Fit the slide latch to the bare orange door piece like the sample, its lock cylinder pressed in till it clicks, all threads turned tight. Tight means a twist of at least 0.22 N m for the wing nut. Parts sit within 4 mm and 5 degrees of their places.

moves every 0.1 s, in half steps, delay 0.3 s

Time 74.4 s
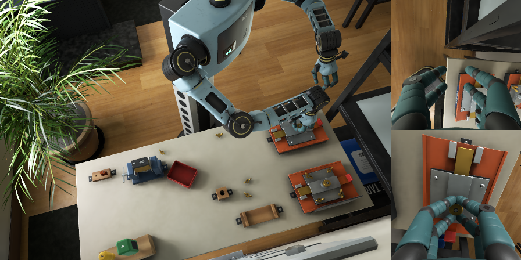C564 R594765378500600500459500591000t519495631i519506630m481506631r481495631e521708352 L621746420521596482532476408033t519525631i519476631m481476631r481524631e602701502

Rt500518490i500473483m500472481r500529481
Rt500519489i500471481m500470479r500531479
hold
Rt500520488i500470479m500469478r500532477
Ri500469478m500468477
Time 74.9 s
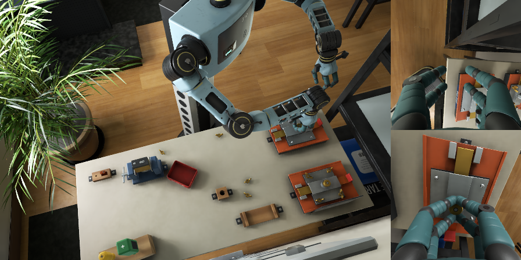C564 R594764378500600500459500591000t519496630i519505630m481505631r481495631e521708352 L621746420521596482532476408033t519525631i519476631m481476631r481524631e602701502

Rt499521487i500468477m500467476r500533475
Rt499518489i500472481m500471480r500529479 L501492496
Rt500503496i500489492m500488491r500512491 L503476497
R497490495t500486501i500511500m500511499r500489499 L503462497
R489470488499500496500t500480501i500519501m500519500r500480500 L503460497
R468454468497498486500t500483502 L503468497
R441452442494498473500r500487501e416518429 L503480495
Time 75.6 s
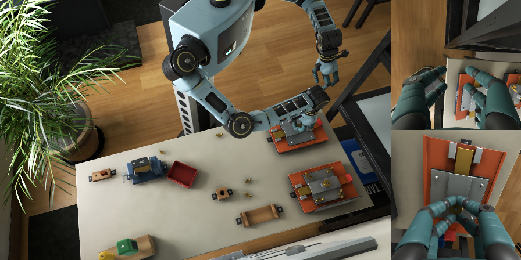C564 R594764378500600500459500591000t519494629i519505630m481506630r481495630e521708351 L621744420522596482532476408033t519525631i519476631m481476631r481524631e602701502

R414458419491496463500
R396470405489496461500
R386480397488496468500
R384490395487496480500
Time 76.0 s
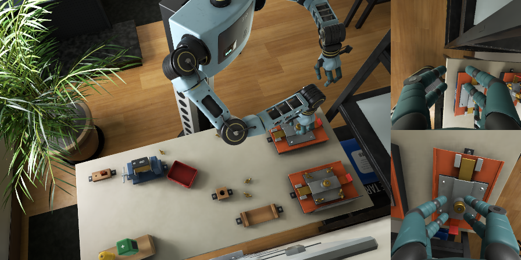C564 R589757373509600497458506591031t519476631i519523631m481523631r481477631e515708345 L622739420521596482532476408033t519525631i519476631m481476631r481524631e604699502

R385500395490496492500
R387508395490496502500
R387516393494496510500 L501504496
R387522391498496517500
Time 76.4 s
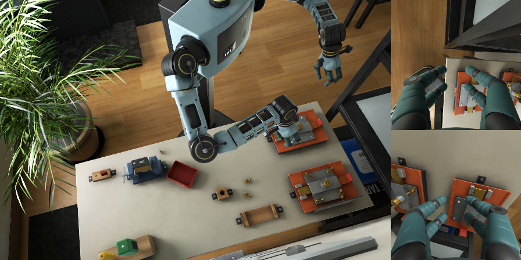C564 R574753360525596492459518589032t519476631i519524631m481524631r481476631e491709331 L621738420521596482532476408033t519525631i519476631m481476631r481524631e604699502

R388528390503496524500
R393536391511496530500
R400548398516496533500
R411560410518496533500
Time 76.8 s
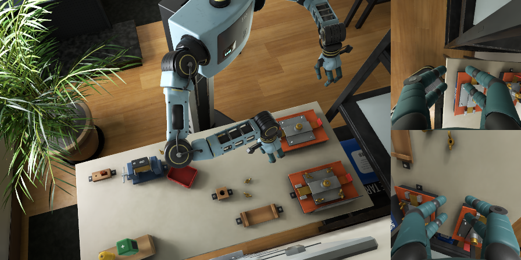C564 R555755342522597489456520587032t519476631i519524631m481524631r481475631e471703324 L622739420521596482532476408033t519525631i519476631m481476631r481524631e604699502

R432566429515498527500
R457564457
R478550476504500509500
R491532490
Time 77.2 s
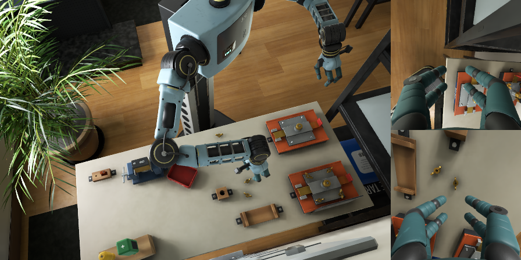C564 R541761328508600496452507587032t519476631i519524631m481524631r481475631e461696322 L621738420521596482532476408033t519525631i519476631m481476631r481524631e604699502

hold
hold
R501506498
hold
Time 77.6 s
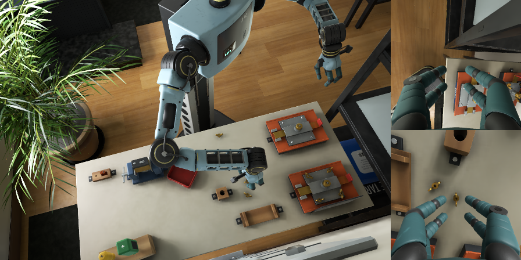C564 R535769323500600500451500587032t519476631i519524631m481524631r481475631e461697323 L622739420521596482532476408033t519525631i519476631m481476631r481524631e604699502

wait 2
R501512498t500505500i500495500m500496500r500505500 L499502494
R501520498
R500530498t500505500i500495500m500496500 L497502495
R500536498t500505500i500495500m500496500r500505500 L499502494
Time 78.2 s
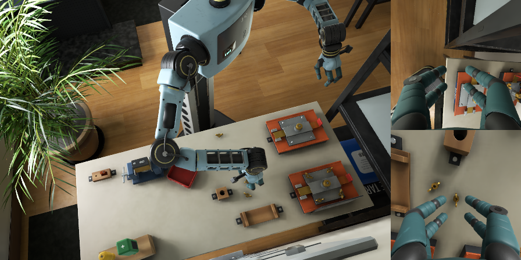C564 R535770323500600500451500587032t519476631i519524631m481524631r481475631e461697323 L622739420521596482532476408033t519525631i519476631m481476631r481524631e604699502

R499538496t500505500i500495500m500496500r500505500
R501536496t500505500i500495500m500496500
R501530498t500505500i500495500m500496500r500505500
R501524498t500505500i500495500m500496500r500505500
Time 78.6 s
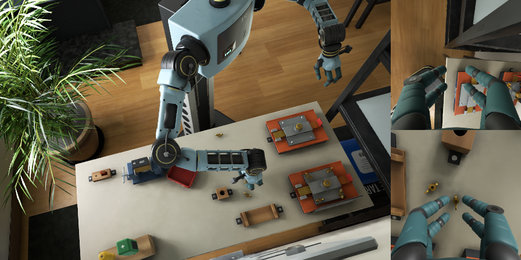C564 R535774323500600500451500587020t519482631i519518631m481519631r481481631e461699323 L621738420521596482532476408033t519525631i519476631m481476631r481524631e604699501

Rt500505500i500495500m500496500r500505500
Rt500505500i500495500m500496500r500505500
Rt500505500i500495500m500496500r500505500
R501506496t500505500i500495500m500496500r500505500
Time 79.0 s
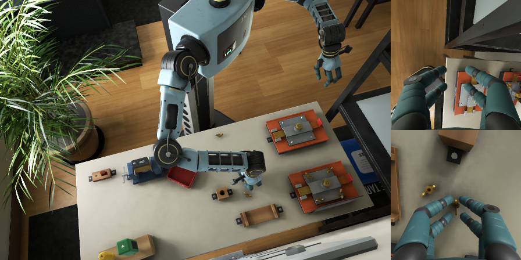C564 R535778323500600500451500587008t519488631i519512631m481515631r481487631e462700324 L621738420521596482532476408033t519525631i519476631m481476631r481524631e604699501

Rt500501500i500499500m500501500r500505500
Rt500502499i500497499m500499500r500501500
Rt500506497i500491496m500494498r500506497
R501500498500498500500t500510495i500485492m500487494r500511494
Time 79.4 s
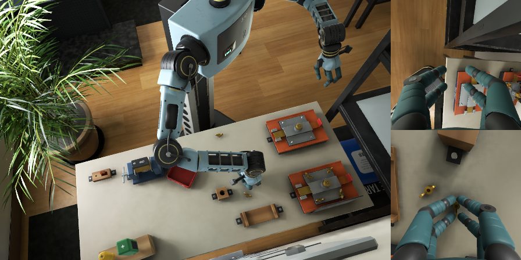C564 R535778323500600500451500587000t519493632i519509632m481511631r481492631e462701324 L621738420521596482532476408033t519525631i519476631m481476631r481524631e604699501

R502482501500496498500t500512494i500482491m500485493r500514493
R509460510497490497500r500512493
R524440533493472489500t500508497i500488495m500492497r500507497
R540432558486450483500t500507497
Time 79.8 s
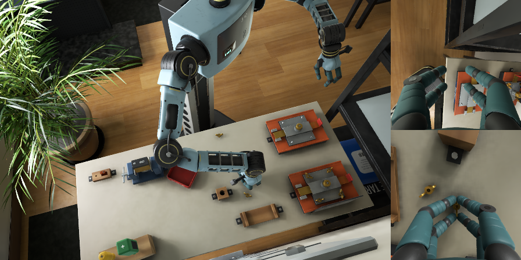C564 R535778323500600500451500587000t519494631i519508631m481509630r481495630e463701324 L621738420521596482532476408033t519525631i519476631m481476631r481524631e604699501

R556436582481432478500t500508496i500486493m500491496r500508496
R565444594476422477500t500509495i500485492m500490495r500510495
R568452601477416479500t500510495i500483491m500488494r500512494
R572460607478412485500t499511495m500487494
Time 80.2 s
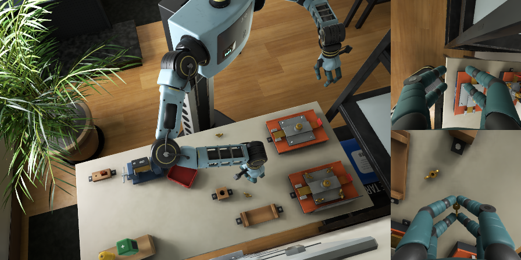C564 R539769329506600495438508578000t519494631i519508631m481509630r481494630e461699323 L621738420521596482532476408033t519525631i519476631m481476631r481524631e604699501

R576466608481410490500e579524504
R579472609485410495500
R578478607486410501500
R579484609487410507500
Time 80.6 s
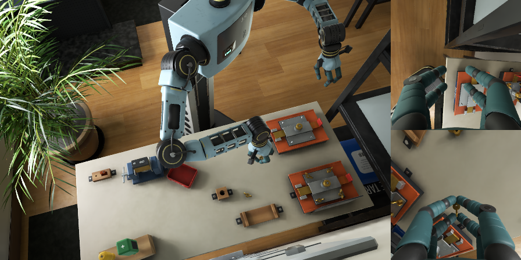C564 R550761345521597489412523542000t519494631i519508631m481509630r481495630e466700323 L621738420521596482532476408033t519525631i519476631m481476631r481524631e604699501

R576490608489410513500t500507497i500488495m500493497r500507497
R576494608492410520500t500508496i500486493m500491496r500509495
R575502604494412528500i500487494m500492497r500508496
R574510600497416533500t500509496i500485493m500490496r500510495
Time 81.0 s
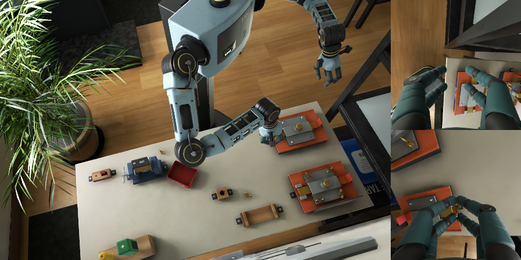C564 R562757362524597492403524494000t518494631i519508631m481509630r481495630e480704325 L621738420522596482532476408033t519525631i519476631m481476631r481524631e604699501

R568526589500424535500t500510496i500483492m500488495r500511495
R556538575503436530500t500511495i500483491m500487494r500512494
R538546551503456520500m500488494
R520546526
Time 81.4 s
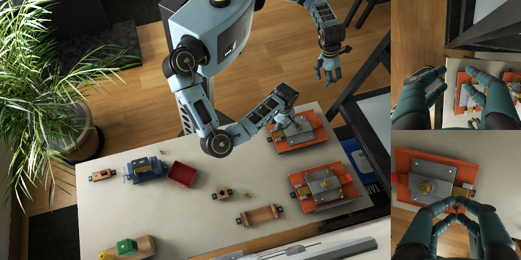C564 R574758379511599497414509450000t519494631i519508631m481509630r481494630e502704332 L621738420522596482532476408033t519525631i519476631m481476631r481524631e604699501

R508534508501490504500
R502520500
Rt500508497i500488494m500493497r500507497
hold
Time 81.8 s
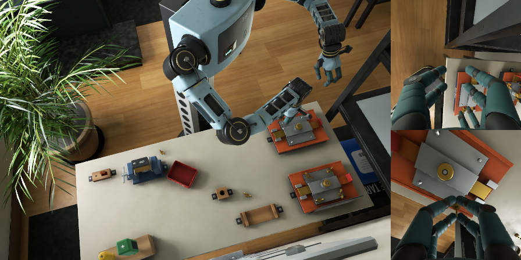C564 R579764387500600499428500431000t519494631i519508631m481508630r481494630e516704342 L621738420521596482532476408033t519525631i519476631m481476631r481524631e604699501

hold
Ri500487494
R499504496
R501508498
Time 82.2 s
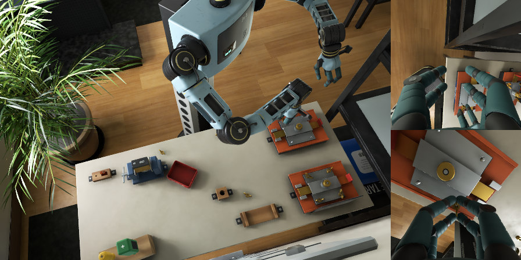C564 R580765388500600500428500430000t519494631i519508631m481509630r481494630e516704343 L621738420521596482532476408033t519525631i519476631m481476631r481524631e604699501

R501512498
R502516500
R501516498
R501518498
R501516498
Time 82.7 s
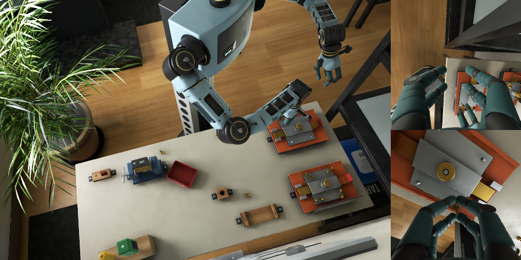C564 R580766388500600500428500430000t519494631i519508631m481509630r481494630e516705343 L621738420521596482532476408033t519525631i519476631m481476631r481524631e604699501

R501514498
R501508496
R501502496t500509496i500484492m500489495r500510495
Ri500483492m500488495
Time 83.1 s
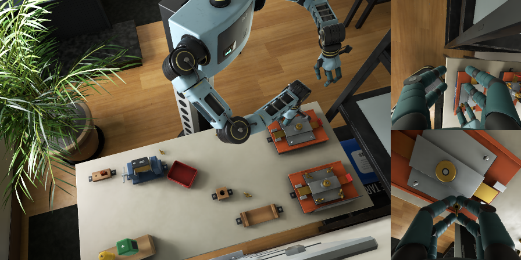C564 R580768388500600500428500430000t519494631i519508631m481509630r481494630e516705343 L621738420522596482532476408033t519525631i519476631m481476631r481524631e604699501

Rt500509495i500484492
hold
hold
hold
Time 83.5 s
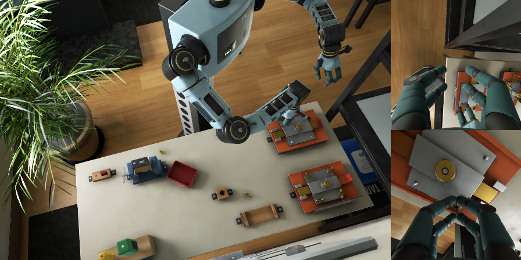C564 R580768388500600499428500430000t519494631i519508631m481509630r481494630e516705343 L621738420521596482532476408033t519525631i519476631m481476631r481524631e604699501

R503504495502522500500t500510495i500483491m500487494r500512494 L501502496
R503504495502544500500
R503504495502564500500
R503506495500576500500
R503506495500598500500
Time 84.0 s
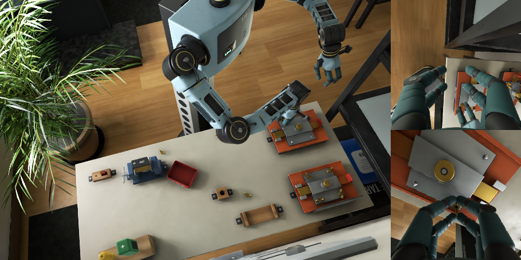C564 R580768388500600500425500434000t519494630i519508631m481509630r481495630e516705343 L621738420522596482532476408033t519525631i519476631m481476631r481524631e604699501

R503506495500622500500
R503504495502640500500
R503504493502650500500
R501504494502652500500e491538539
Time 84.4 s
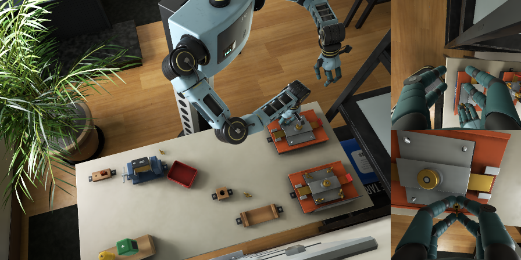C564 R580769388500600500405500470000t519494630i519508631m481509630r481495630e515708345 L621738420522596482532476408033t519525631i519476631m481476631r481524631e604699501

R501506494500654500500
R501506494500654502500e494530536
R499506494500654500500e497522530
R499506494502654500500e502512518
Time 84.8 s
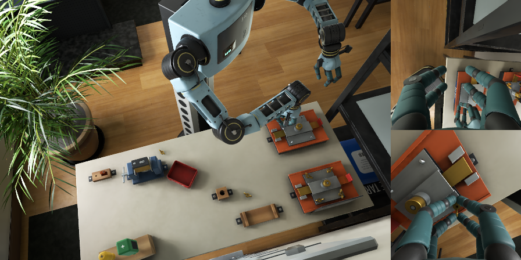C564 R580768388500600500411501546000t519494630i519508631m481509630r481495630e513712348 L621738420521596482532476408033t519525631i519476631m481476631r481524631e604699501

R499504496502646500500e503504512
R499500496502610500500e509496504
R499498496
R499496496500528500500
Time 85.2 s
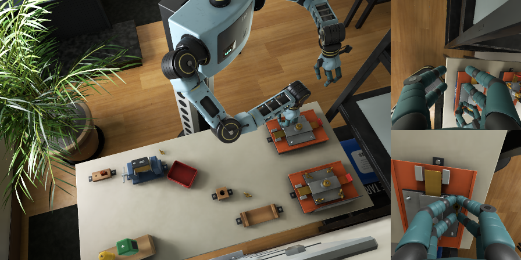C564 R580769387500600500472500596000t519494630i519508630m481509630r481495630e511716351 L621738420521596482532476408033t519525631i519476631m481476631r481524631e604699501

Rt499507497i500488495m500491495r500506497
Rt499508497i500487494m500489495r500507497
Rt499510496i500485493m500487494r500509496
Ri500483492m500486493r500511495
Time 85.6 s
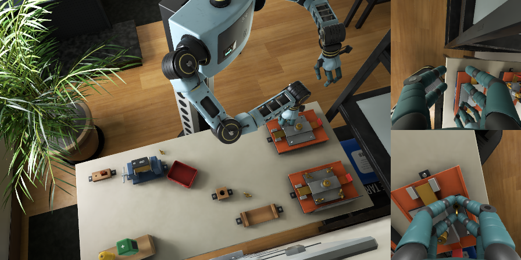C564 R580768387500600500509500600000t519494630i519508630m481509630r481495630e511716351 L621738420521596482532476408033t519525631i519476631m481476631r481524631e604699501

Rt500511495
R499502496
hold
hold
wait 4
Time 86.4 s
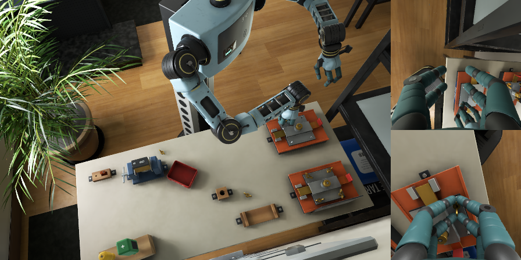C564 R580768387500600500510500600000t519494631i519508631m481509630r481495630e511716350 L621738420521596482532476408033t519525631i519476631m481476631r481524631e604699501

hold
Rt500510496r500510495
Rt500505498i500492497m500493497r500505498 L501502496
R499498496t500499500i500501500m500501500r500499500 L503502497
R496478491500502498500t500498500i500502500m500502500r500498500
R489454480499504494500t500496500i500504500m500504500r500496500e501484477
R472440451496506484500t500488500i500511499m500511500r500487500e470476443
R453440421494510475500t500484500i500515499m500515500r500483500e432478419
R436452392493514469500i500512500m500510500
R425462378492516467500r500491500
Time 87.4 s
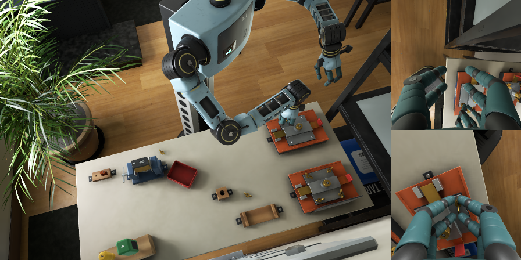C564 R579764386502600499511500599005t519490631i519511631m481512631r481492630e510715349 L622738420521596482532476408033t519525631i519476631m481476631r481524631e604699501

R421474370494518473500
R420482367493518479500
R422492366493520487500
R421498364493520496500
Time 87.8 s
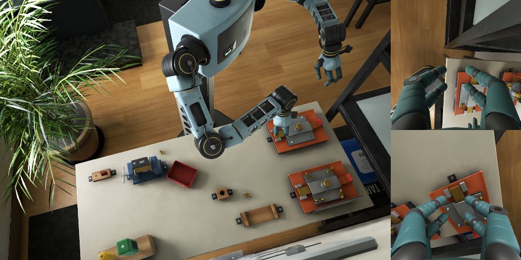C564 R570756370518598495518502598032t519476631i519524631m481524631r481477631e496712335 L621738420521596482532476408033t519525631i519476631m481476631r481524631e604699501

R422504366494520501500
R423510364496518507500
R423516364501518512500
R425522363506518517500
